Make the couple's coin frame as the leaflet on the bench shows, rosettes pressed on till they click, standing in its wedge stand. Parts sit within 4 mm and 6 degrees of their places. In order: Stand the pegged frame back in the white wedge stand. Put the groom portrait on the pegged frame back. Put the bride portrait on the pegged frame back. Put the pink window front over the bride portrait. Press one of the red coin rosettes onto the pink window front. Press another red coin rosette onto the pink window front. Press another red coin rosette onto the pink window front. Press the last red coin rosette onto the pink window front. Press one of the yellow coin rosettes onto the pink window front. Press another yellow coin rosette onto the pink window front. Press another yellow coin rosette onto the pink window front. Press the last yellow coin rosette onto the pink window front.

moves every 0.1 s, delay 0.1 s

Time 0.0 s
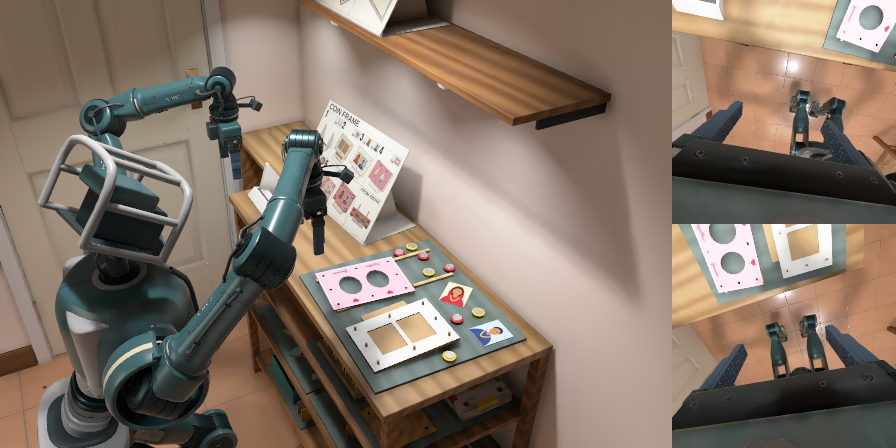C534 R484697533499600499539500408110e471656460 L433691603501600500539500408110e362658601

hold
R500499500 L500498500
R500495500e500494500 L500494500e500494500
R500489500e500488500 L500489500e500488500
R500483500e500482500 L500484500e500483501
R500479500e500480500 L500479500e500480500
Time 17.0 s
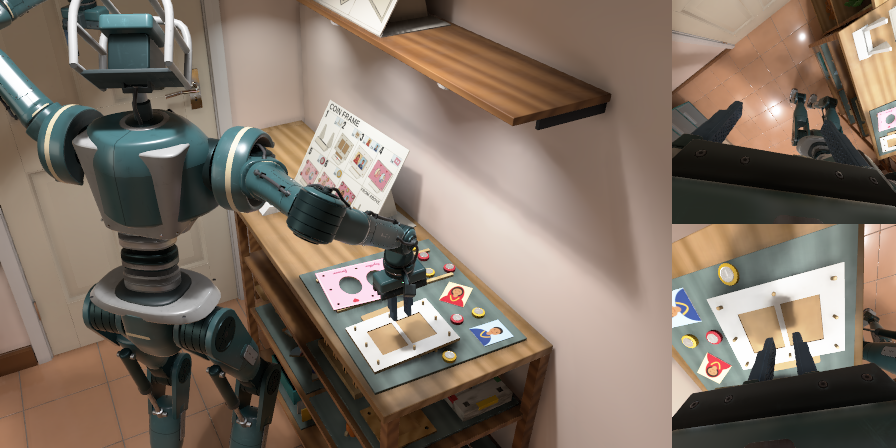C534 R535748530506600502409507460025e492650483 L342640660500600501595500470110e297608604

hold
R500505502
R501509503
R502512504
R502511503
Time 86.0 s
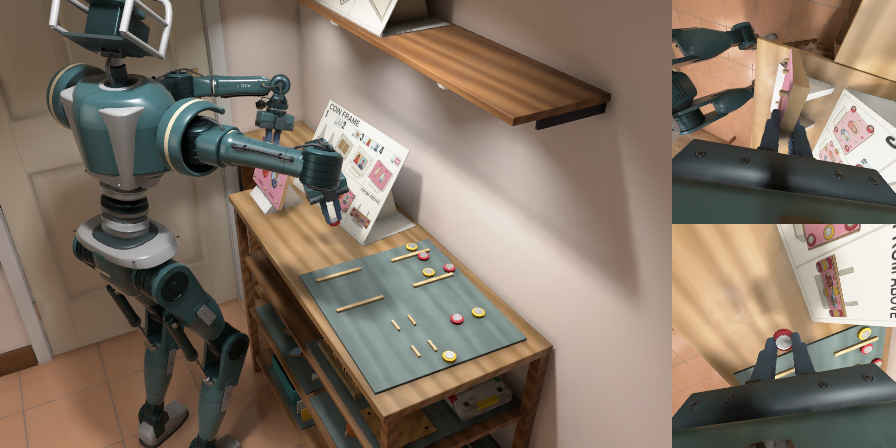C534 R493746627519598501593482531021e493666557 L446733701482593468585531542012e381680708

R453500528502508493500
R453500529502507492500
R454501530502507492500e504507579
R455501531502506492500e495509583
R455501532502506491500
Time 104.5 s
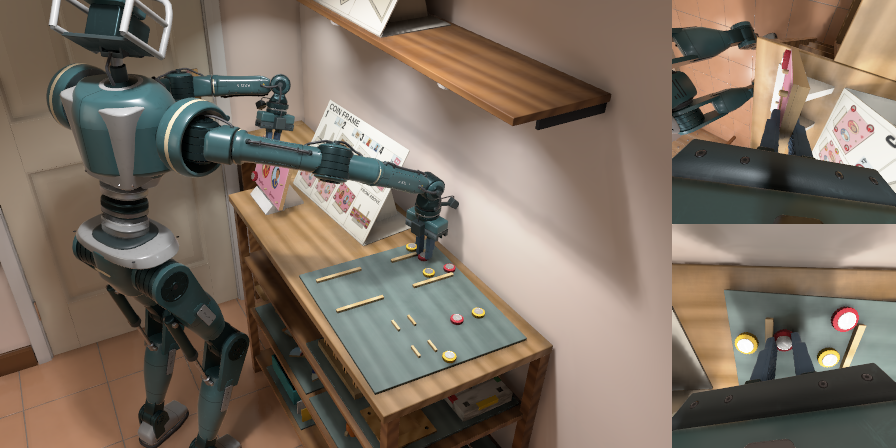C534 R558765610499600501566501425021e498677580 L446733700483593468585531543012e382680708

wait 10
R500501500
R500494500
R499483501
R497469503500501500500
R493458505500502501500e499476480
R486452509500502501500e496474475
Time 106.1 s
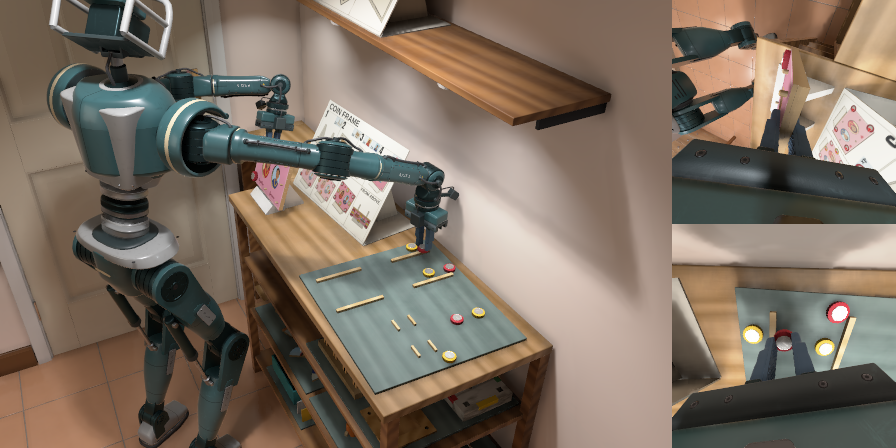C534 R557756610500600501566501425021e498673576 L446733700482593468585531543012e381680708

R478451512500502500500e494479471
R471453515500502499500e491485471
R465457517500502499500e491489474
R461464520501502499500
R458469522501502499500
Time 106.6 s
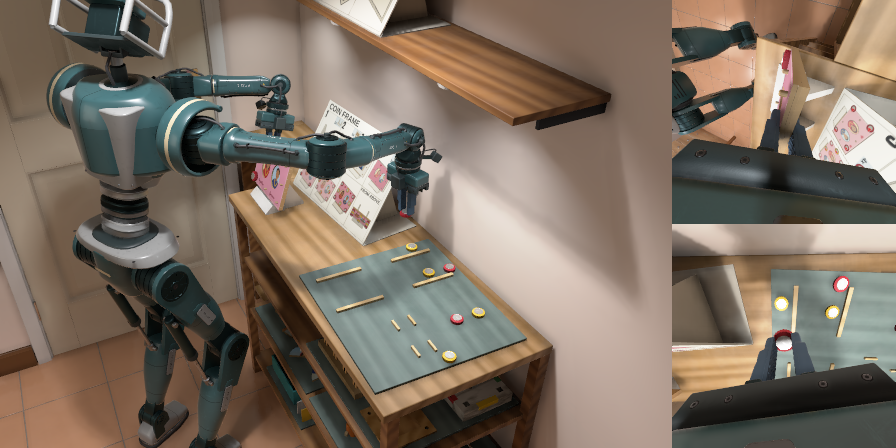C534 R543731617502600501563500422021e494663562 L446733700482593468585531543012e381680708

R455473523501502498500
R453477525502501497500
R451482525502501496500
R450485526502501496500
R450487527502501496500
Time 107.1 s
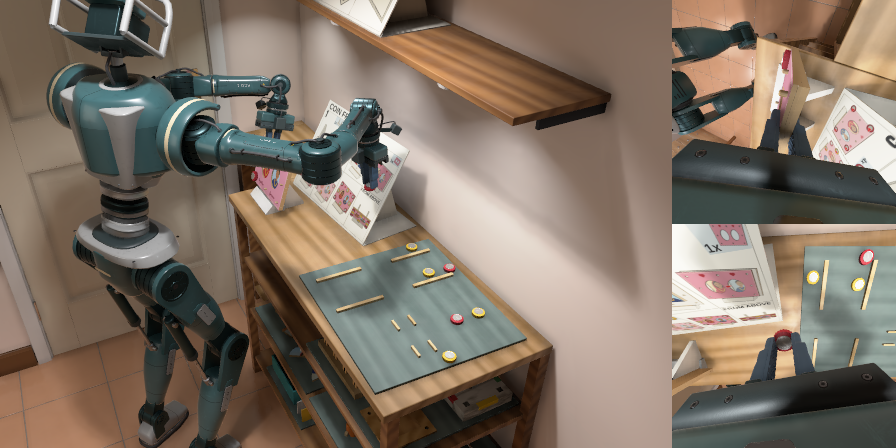C534 R518718629508600504561498421021e492662555 L446733700482593468585531543012e381680708

R450490527502500496500
R449493528502500495500e507490519
R450495529502500494500e509486527
R450496530503500494500
R451498529503500494500
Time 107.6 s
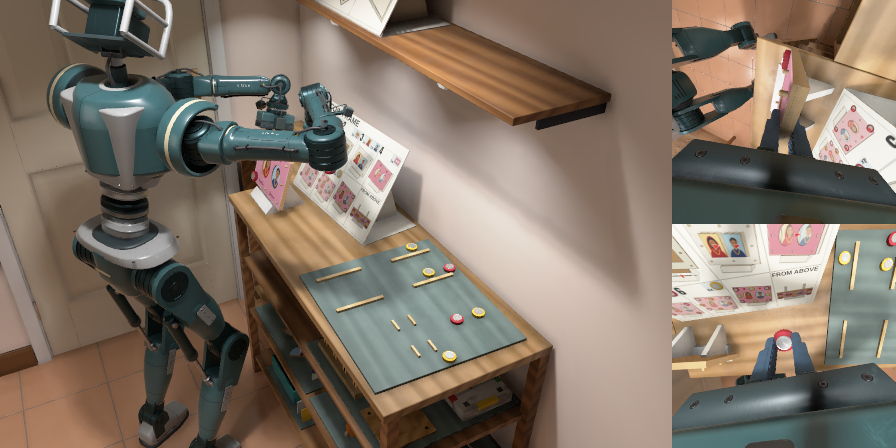C534 R491713643519598508560495420021e495658563 L446733700482593468585531543012e381680708

R451500530503500493500
R451501531504500492500
R452503532504499491500
R453504532504499491500e493486574
R453506534504499490500e484487581
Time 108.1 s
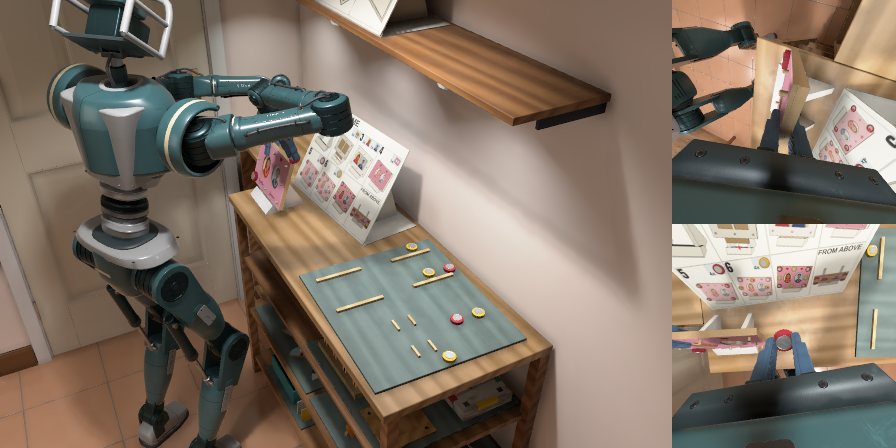C534 R465714658533593514559491420021e498651591 L446733700482593468585531543012e381680708

R454506536505500489500e475492582
R457508537506499488500e465498579
R458509538506499487500e456502575
R460511540506498485500e449503569
R464512541507498484500e439497561
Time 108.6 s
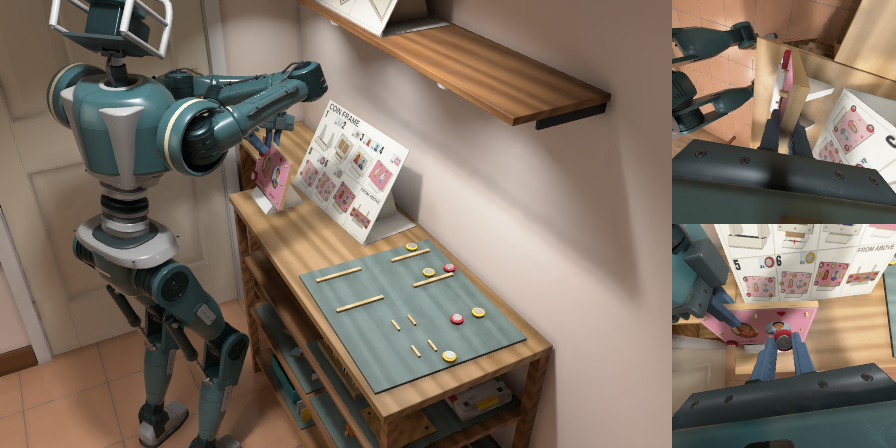C534 R442717676553582523557485419021e482648633 L446733700482593468585531543012e381680708

R471511542508498483500e436499551
R479510541508498482500e442506539
R488511538508497482500e451512529
R497510535509497482500e459515521
R505509533509497482500e471518514
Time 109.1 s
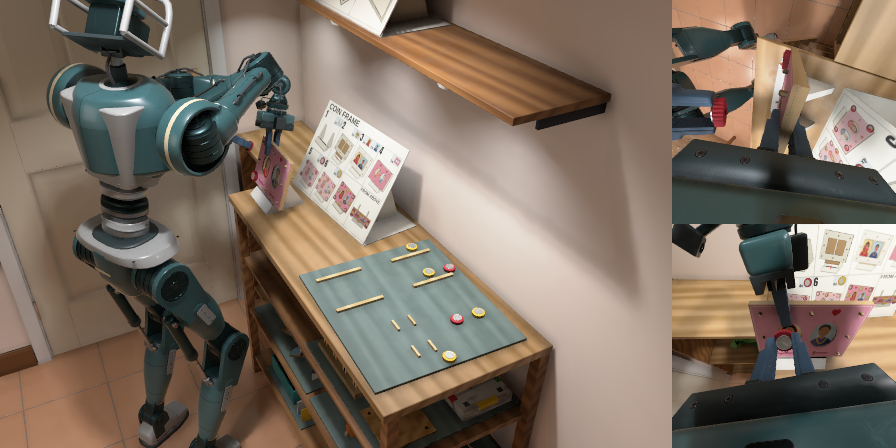C534 R430723697574557535554479419021e451650658 L446733700482593468585531543012e382680708

R511508531508498483500
R513506523506498487500
R511503515504499490500
R507502507
hold
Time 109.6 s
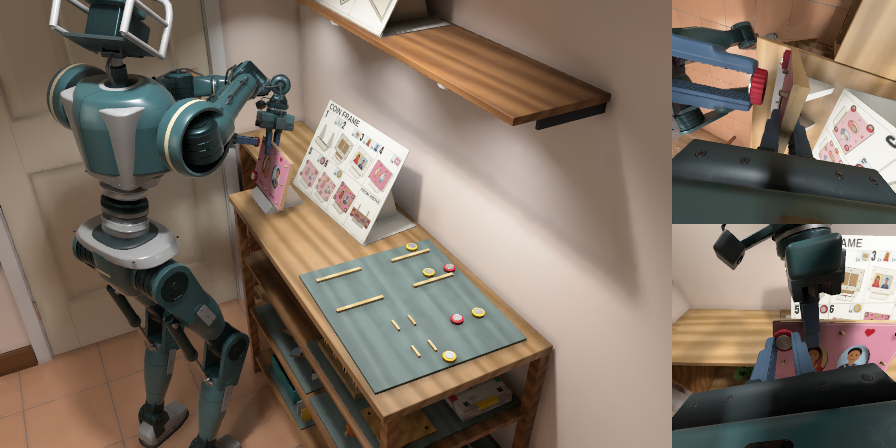C534 R434726709584533543551476417021e440658663 L446733700482593468585531543012e381680708

hold
hold
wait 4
R503500501500499499500
R506501502e506505499
R508502503e510508498
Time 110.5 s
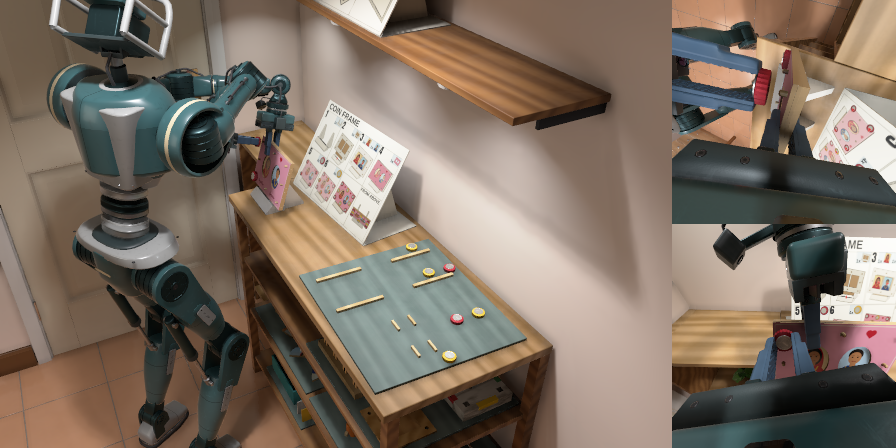C534 R434726709584533543551476418021e440658663 L446733700482593468585531543012e381680708

R508503504e509508498
R506502504
R505502503
hold
hold
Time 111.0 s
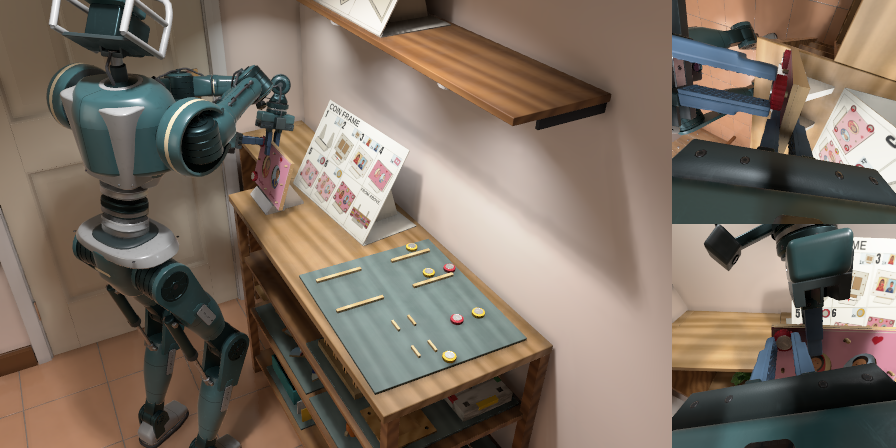C534 R438727710584532543552475418021e443661662 L446733700482593468585531543012e381680708

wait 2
R503501502
R505502503
R509503504
R513505506
R514505506
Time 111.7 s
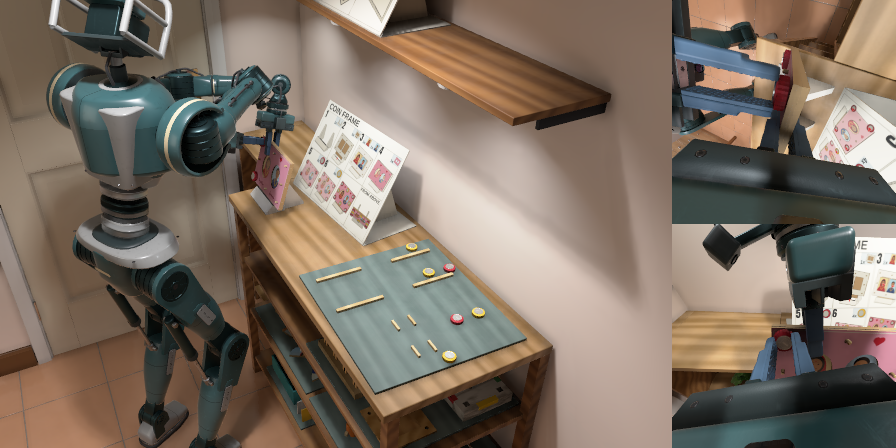C534 R438727711584532544552476418021e444661662 L446733701482593468585531542012e382680708

R514505506
R514505506499500500500
R513505505
R509503503
R504502500500500500500
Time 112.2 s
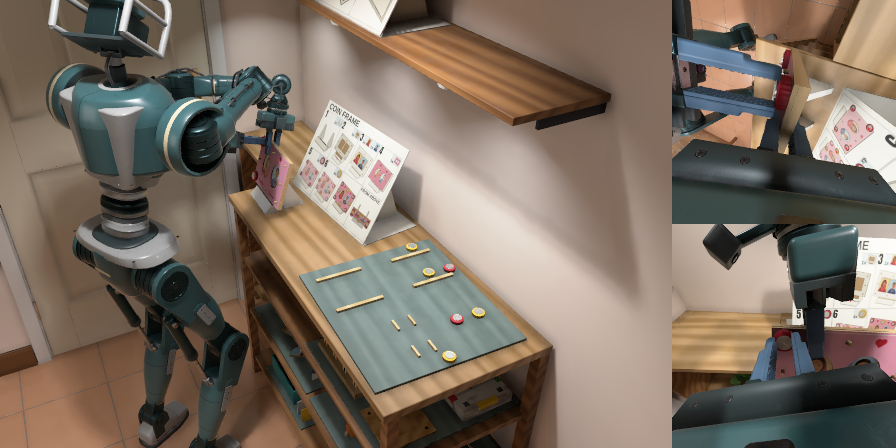C534 R439728711584532543552475418021e444661662 L447733701482593468586531541012e382680707

R500500499
R497499497
R497499497
R497499498
hold
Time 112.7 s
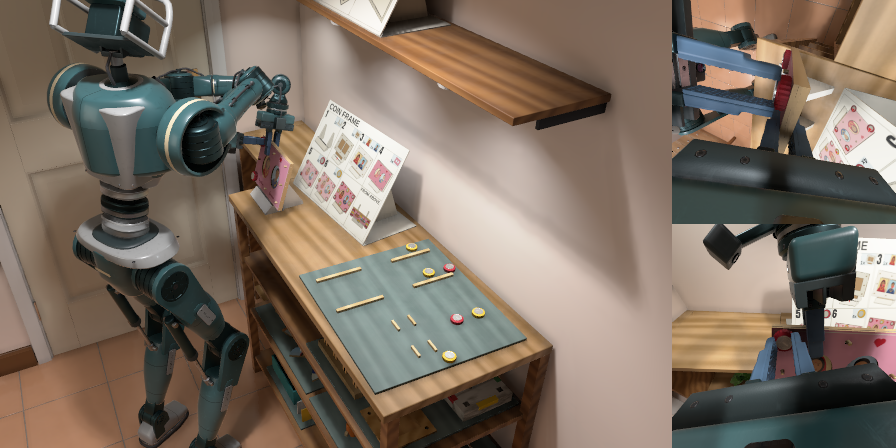C534 R438727711584532543552475418021e444661662 L446733700482593468585531543012e381680708

hold
hold
R498499499500500500510
R498499499500500500505
hold
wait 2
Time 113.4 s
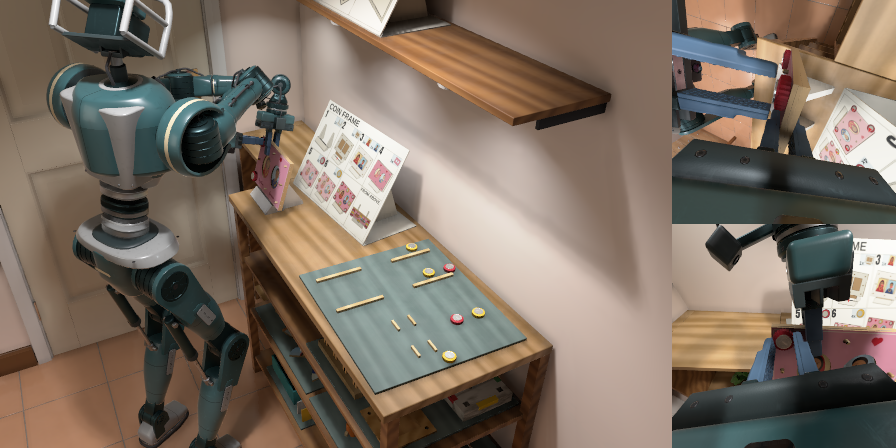C534 R437727710584532543552475418026e444661662 L446733700482593468585531542012e382680708

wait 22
R500500500
R495499498 L499506500
R491498495499500501500 L499505500500499500510
R487499492498499505500 L499503500500499500508
R487500489496498509500e508493497 L500500500500500500531
R490501485494497514500e518490493
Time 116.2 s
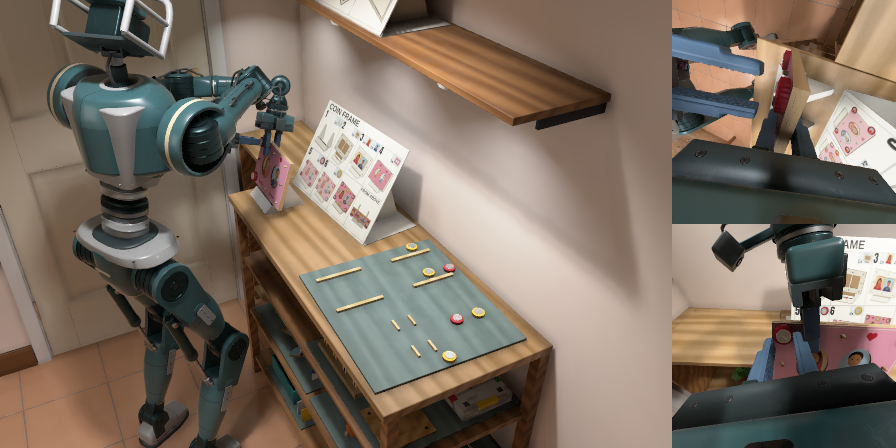C534 R434727708583535543553475419026e444661662 L446734700482593468585531543020e381681708

R494501481493497516500e526487489 L500498500
R499500478492497517500
R503499476492497518500
R509496472491497518500
R514494469491498517500 L501499500
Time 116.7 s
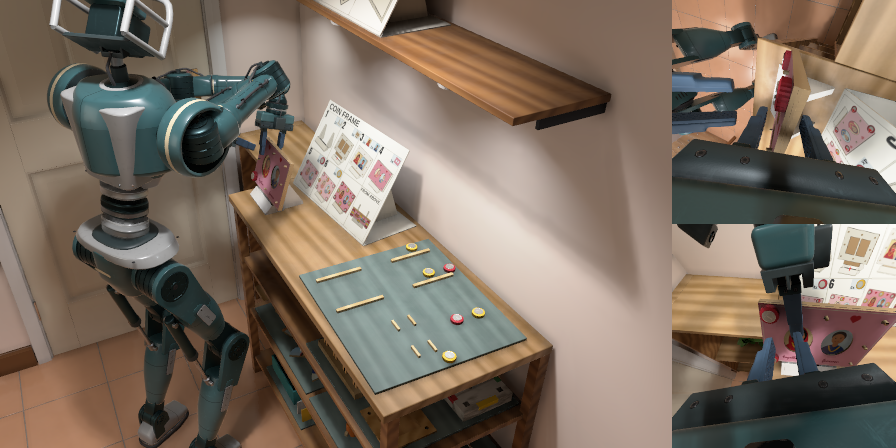C534 R432726698567562541564482425026e458655655 L446733700482593468585531542046e381680708

R520491465490498517500e548486458 L501493502501500498500
R525489462490498517500e549485448 L502483505502500496500
R530487460491499516500 L503470509503500492500
R534487459491500515500 L504462511504500490500
R537488460492501513500 L503466511504500491500
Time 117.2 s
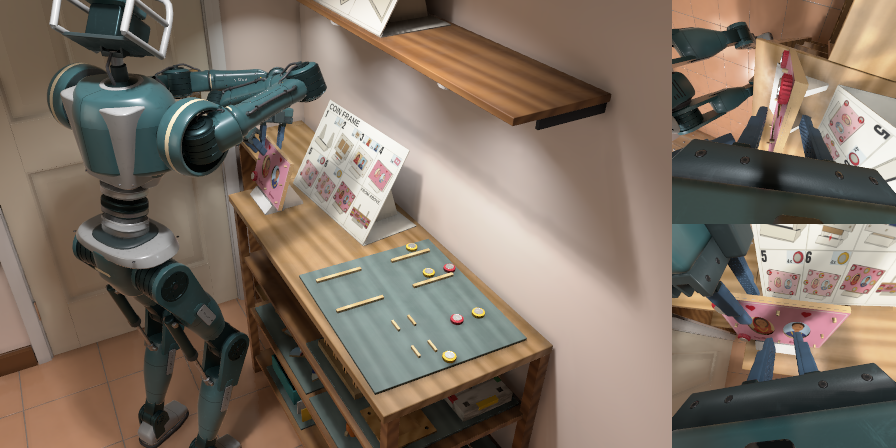C534 R443721679542585531571490430026e483648631 L447726702488595470587525543046e378677712

R539489461492501512500 L502476507503500494500
R541490462493501511500e518501424 L501488503
R542491462493501510500
R543493463494502509500 L500500500500500500500
R544494465494503508500
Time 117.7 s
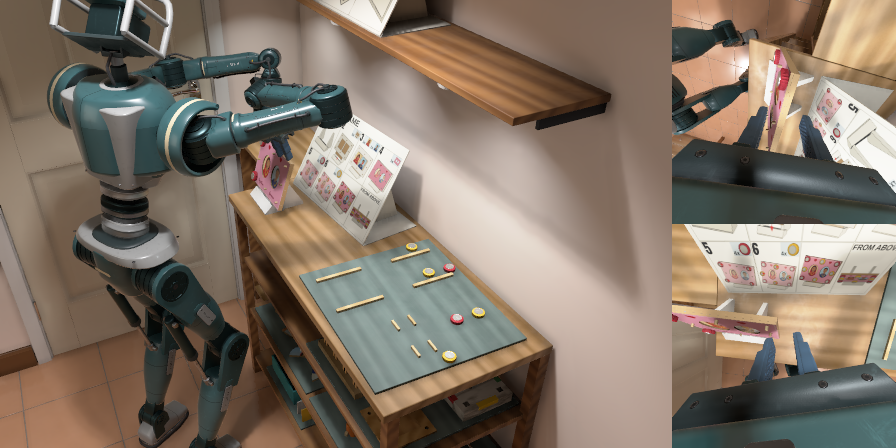C534 R463715659523596519572497430026e497649591 L448715706497597475589514544046e375672716

R545496465494503507500
R545498466494503506500
R547500466495503506500
R547502468496504505500
R547506469496504505500
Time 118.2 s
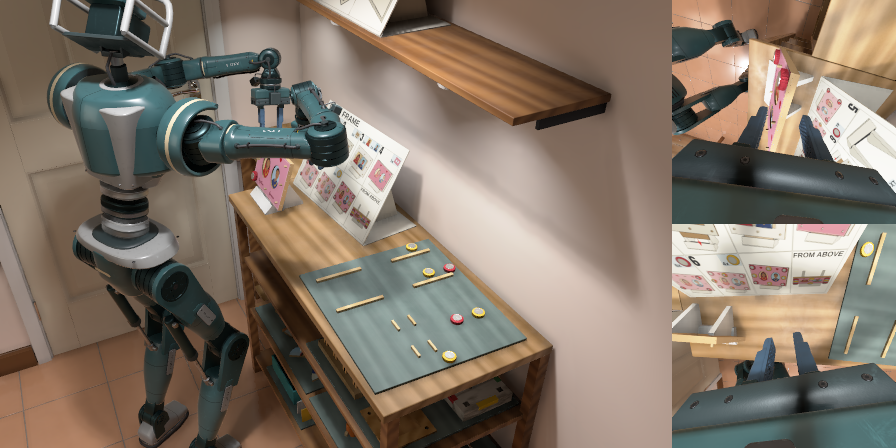C534 R487713642510599509569499427026e494657563 L448715706497597475589514544046e374672716

R547509471496504504500
R547513472496505504500
R547516473497506503500
R547520474497506503500
R545524477498506502500
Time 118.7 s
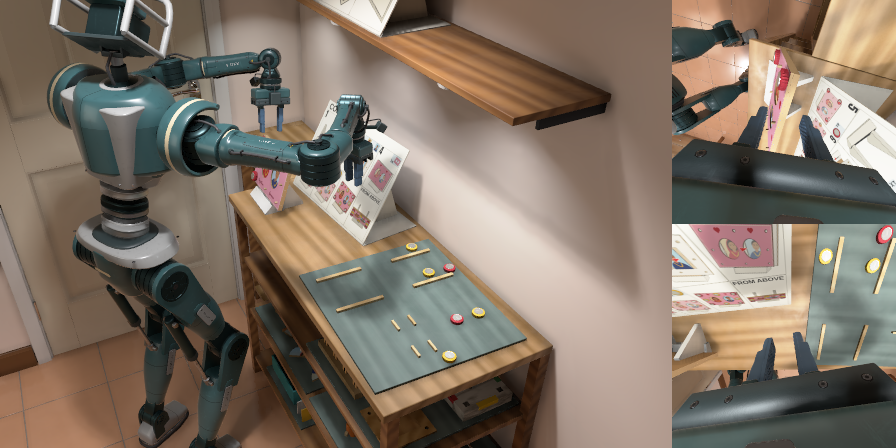C534 R512718627502600503562501421026e491662553 L448715706497597475589514544046e374672716

R544529480498507501500e503499507
R543533483499508500500e506497512 Le501505499
R541536486499508500500
R538539488500508499500
R534543491500508499500
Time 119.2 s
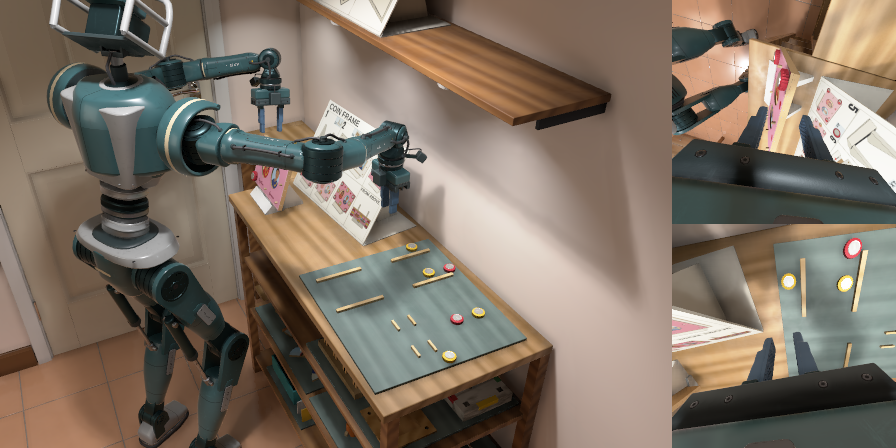C534 R535734617499600500551501414026e493662557 L448715706497597475589514544046e375673715

R530543494500507499500
R523536497500506499500
R515524499500504498500
R507512501 L500500500
hold
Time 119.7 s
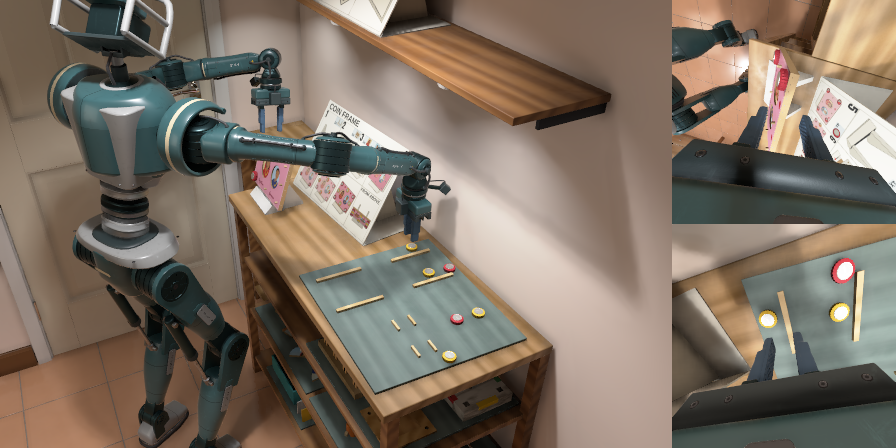C534 R549753613499600500541500409026e497667569 L448715706497597475589514544046e375673715

hold
hold
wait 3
L500500499
hold
hold
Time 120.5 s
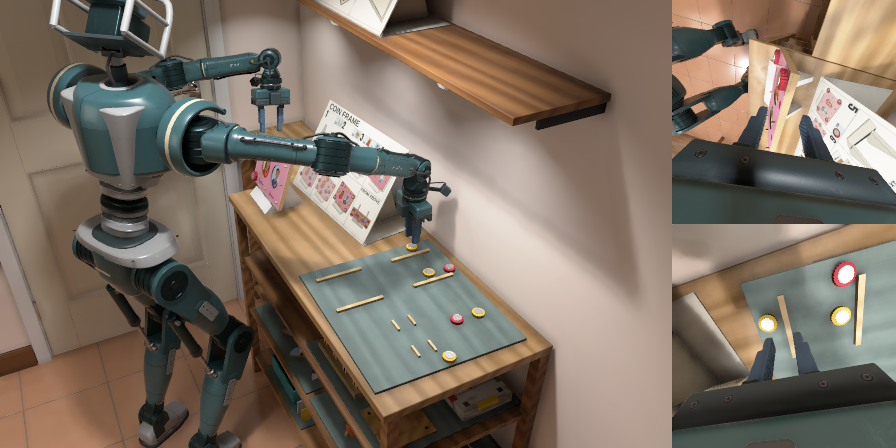C534 R549754614500600500540500409026e497667570 L448715706497597475589514544046e375673715

hold
B499498500
B497493502
R500500499 L500500500 B494486504
R500500499 B490479505
B487473506
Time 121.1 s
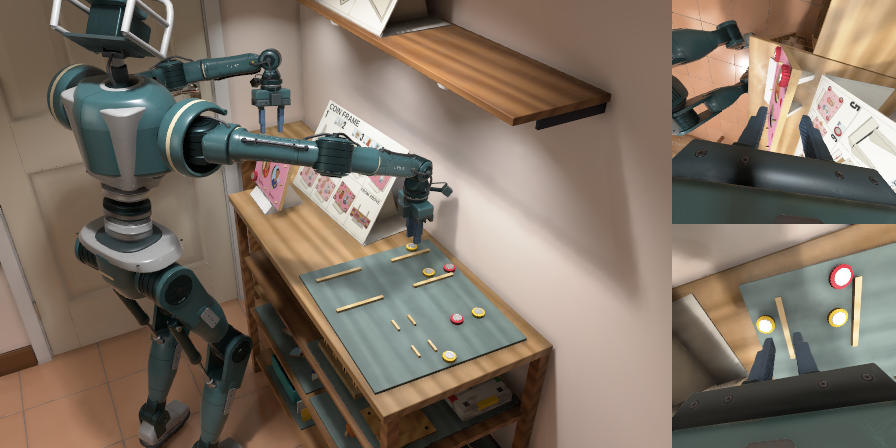C534 R551754612500600500541500409026e499667568 L449715704497597475588514545046e376673713

B486469507
B485466508
B484465509
B484466509
B485469508
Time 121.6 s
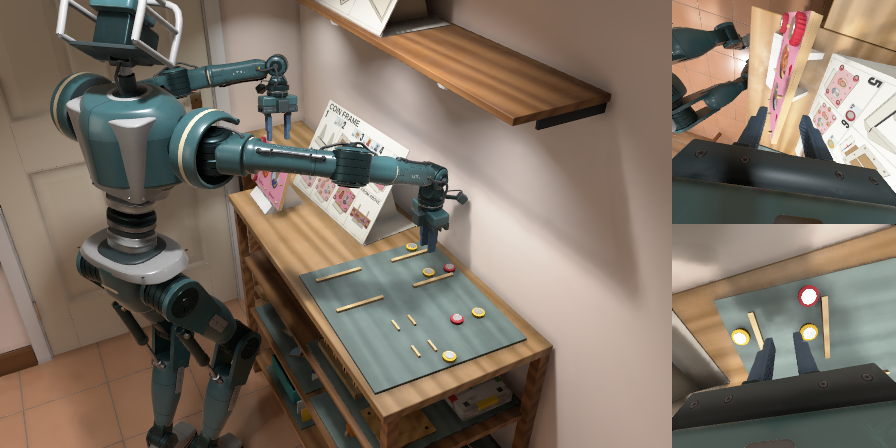C534 R560754602500600500543500410026e509667556 L455715690498597475587514547046e382673698

B487473507
B490478506
B493484504
B496492502
hold
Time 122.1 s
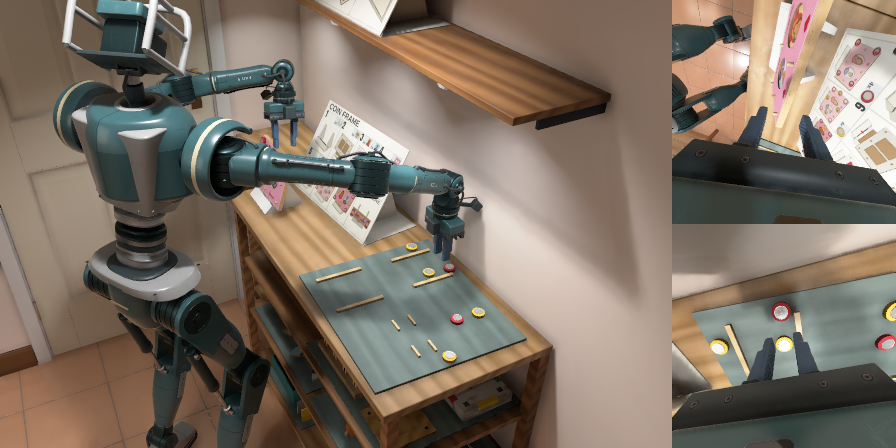C534 R567754593500600500546500411026e517667547 L461715679498597475586514549046e387673685

hold
hold
hold
hold
hold
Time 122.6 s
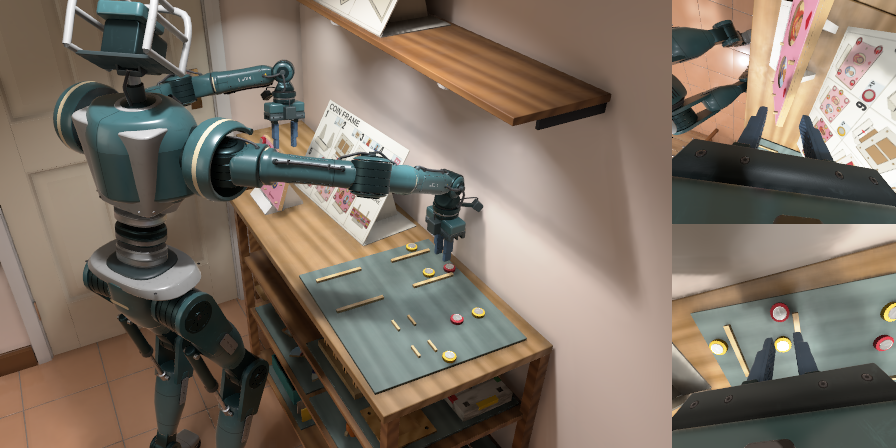C534 R567754593500600500546500411026e517667546 L461715679499597475586514549046e387673685

hold
R500496500 L499501503498500499500
R502495501 L497502506495500498500
R509504505 L494501511491500496500
R516515510 L493500514488500494500
R517518510 L492502517486499493500
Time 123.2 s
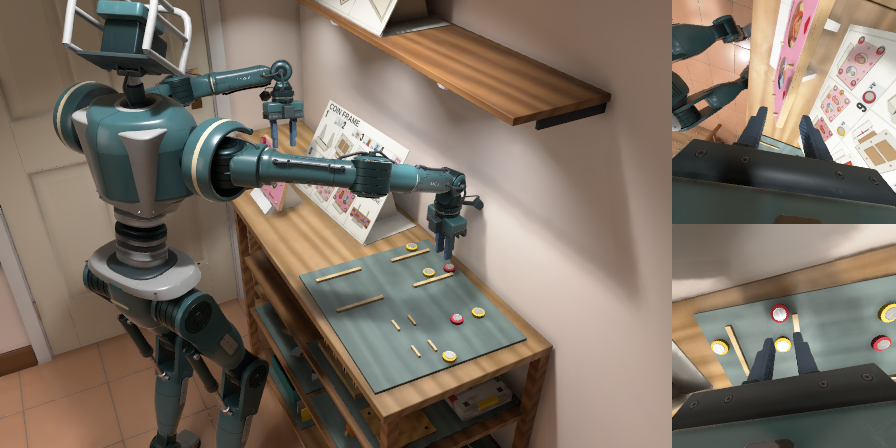C534 R569753594500600500546500411026e518667548 L459715681501595469587515548046e385675686

R512512506 L493505516486499493500
R506505502 L494507512489500494500
L496508508493500497500
L498505504497500499500
hold
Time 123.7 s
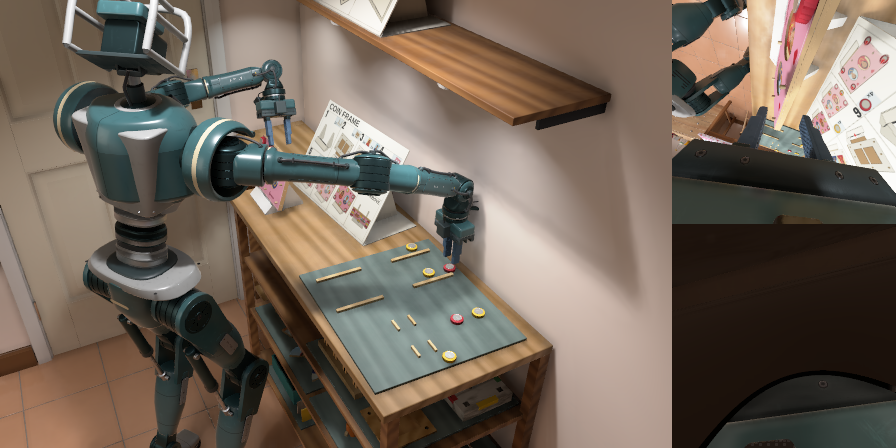C534 R574758597500600500546500411026e518672557 L456718688511586450588515545046e380679688

hold
R500500500
R500501500 L500501499
R499505500 L501503496
R498510499 L502507493500501500500
R498513499 L503513488499502502500
